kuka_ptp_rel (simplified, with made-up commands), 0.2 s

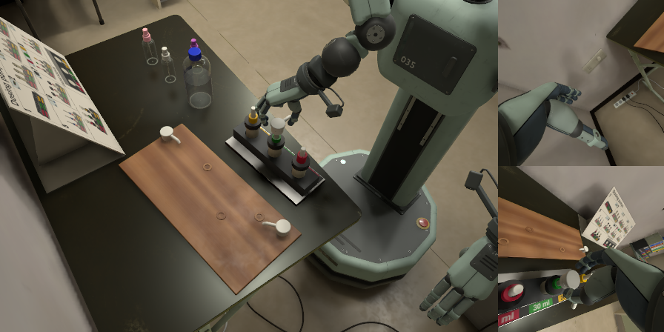R joints 148 2 49 133 66 -13 67, 401 -155 161, 1 -2 -100, 66 -75 2, 41, tips 12 13 104, 20 66 105, 5 66 105, -8 34 55. L joints 151 55 43 119 60 1 -32, 486 282 216, 0 0 -100, -100 0 0, 81, tips 13 10 103, 18 -89 104, 3 -89 105, -11 -90 102. Torso joints 631. Base. Camera 845 209 827, -39 -40 -83, -73 69 1

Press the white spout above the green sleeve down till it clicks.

R: PTP_REL {A1 -1.48, A2 -0.68, A3 -0.60, A4 0.30, A5 -0.31, A6 1.57, A7 1.31}
R: GRIP(40.7)
L: PTP_REL {A1 0.01, A2 -0.07, A3 0.03, A4 0.05, A5 0.02, A6 0.01, A7 0.09}
